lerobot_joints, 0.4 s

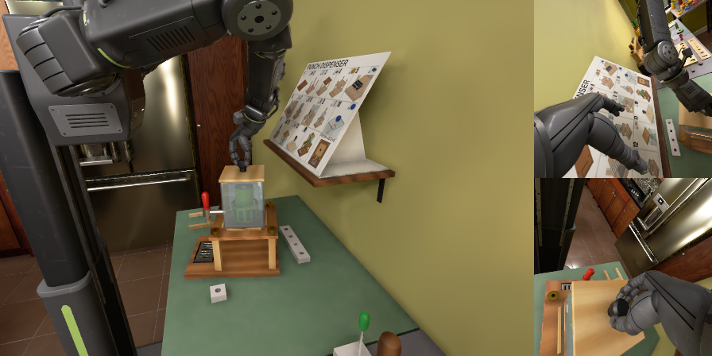R joints 109 28 -126 114 127 -38 -60, 374 -26 327, 5 -8 -100, -45 89 -10, 25, tips 12 21 104, 20 58 105, 5 60 105, -8 33 50, -18 33 45. L joints 123 47 -105 105 116 -57 -5, 493 100 554, 0 0 -100, -50 87 0, 79, tips 12 7 104, 20 -86 105, 6 -85 105, -8 -33 55, -18 -33 50. Torso joints 924. Base. Camera 243 -731 549, 26 90 -36, 96 -29 -2
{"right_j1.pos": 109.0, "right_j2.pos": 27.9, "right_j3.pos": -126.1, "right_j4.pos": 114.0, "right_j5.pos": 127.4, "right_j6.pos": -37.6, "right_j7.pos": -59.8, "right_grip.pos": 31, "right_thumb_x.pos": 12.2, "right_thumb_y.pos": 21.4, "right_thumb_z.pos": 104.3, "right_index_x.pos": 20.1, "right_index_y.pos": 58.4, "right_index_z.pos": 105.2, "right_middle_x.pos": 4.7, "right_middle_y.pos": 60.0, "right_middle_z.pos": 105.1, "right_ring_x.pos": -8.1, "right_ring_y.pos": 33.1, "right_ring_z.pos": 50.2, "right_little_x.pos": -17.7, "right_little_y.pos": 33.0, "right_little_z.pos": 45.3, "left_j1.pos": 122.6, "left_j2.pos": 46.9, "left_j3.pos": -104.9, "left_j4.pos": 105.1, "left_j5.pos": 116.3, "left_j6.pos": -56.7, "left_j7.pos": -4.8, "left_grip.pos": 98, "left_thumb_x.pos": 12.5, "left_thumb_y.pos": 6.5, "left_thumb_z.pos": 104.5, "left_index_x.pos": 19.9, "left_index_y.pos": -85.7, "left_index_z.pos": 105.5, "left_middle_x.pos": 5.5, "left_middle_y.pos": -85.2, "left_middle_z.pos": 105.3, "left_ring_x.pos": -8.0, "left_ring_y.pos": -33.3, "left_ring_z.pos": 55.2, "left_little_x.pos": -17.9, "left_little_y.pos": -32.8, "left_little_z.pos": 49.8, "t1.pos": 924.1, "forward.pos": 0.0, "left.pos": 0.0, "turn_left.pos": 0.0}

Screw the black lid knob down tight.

{"right_j1.pos": 122.5, "right_j2.pos": 22.0, "right_j3.pos": -141.9, "right_j4.pos": 125.0, "right_j5.pos": 87.1, "right_j6.pos": -11.8, "right_j7.pos": 14.0, "right_grip.pos": 13, "right_thumb_x.pos": 14.3, "right_thumb_y.pos": 37.7, "right_thumb_z.pos": 100.0, "right_index_x.pos": 18.9, "right_index_y.pos": 50.4, "right_index_z.pos": 103.5, "right_middle_x.pos": 4.7, "right_middle_y.pos": 50.0, "right_middle_z.pos": 102.1, "right_ring_x.pos": -8.1, "right_ring_y.pos": 34.2, "right_ring_z.pos": 48.5, "right_little_x.pos": -17.7, "right_little_y.pos": 33.0, "right_little_z.pos": 43.6, "left_j1.pos": 122.5, "left_j2.pos": 46.7, "left_j3.pos": -104.9, "left_j4.pos": 104.7, "left_j5.pos": 116.4, "left_j6.pos": -56.8, "left_j7.pos": -5.0, "left_grip.pos": 99, "left_thumb_x.pos": 12.5, "left_thumb_y.pos": 6.0, "left_thumb_z.pos": 104.5, "left_index_x.pos": 19.8, "left_index_y.pos": -85.2, "left_index_z.pos": 105.5, "left_middle_x.pos": 5.5, "left_middle_y.pos": -85.4, "left_middle_z.pos": 105.3, "left_ring_x.pos": -8.0, "left_ring_y.pos": -33.4, "left_ring_z.pos": 55.3, "left_little_x.pos": -17.5, "left_little_y.pos": -32.9, "left_little_z.pos": 49.1, "t1.pos": 923.6, "forward.pos": 0.1, "left.pos": 0.0, "turn_left.pos": 0.0}
